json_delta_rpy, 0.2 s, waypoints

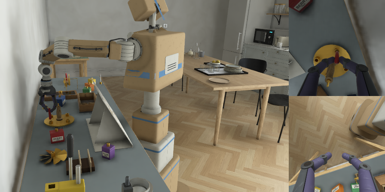R 408 -409 154, 0 0 -100, -37 93 0, 26, tips 0 -22 146, 0 21 146. L 450 413 98, -1 -2 -100, 91 40 -1, 7, tips 0 12 146, 0 -11 147. Base. Camera -687 1379 653, 45 -84 -31, -88 -48 3

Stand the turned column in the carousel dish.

{"right": {"position": {"x": 0.4, "y": 0.1, "z": 0.1}, "rotation": {"roll": 0.5, "pitch": 0.4, "yaw": -0.2}, "thumb": {"thumb_x": 0.0, "thumb_y": -0.2, "thumb_z": 0.1}, "index": {"index_x": 0.0, "index_y": 0.4, "index_z": 0.1}}, "left": {"position": {"x": -0.4, "y": 0.1, "z": -6.3}, "rotation": {"roll": 0.0, "pitch": -0.1, "yaw": -0.1}, "grip": 0.00, "thumb": {"thumb_x": 0.0, "thumb_y": -16.8, "thumb_z": -8.2}, "index": {"index_x": 0.0, "index_y": 25.8, "index_z": -13.8}}, "base": {"forward": 0.2, "left": 0.0, "turn_left": -0.1}}
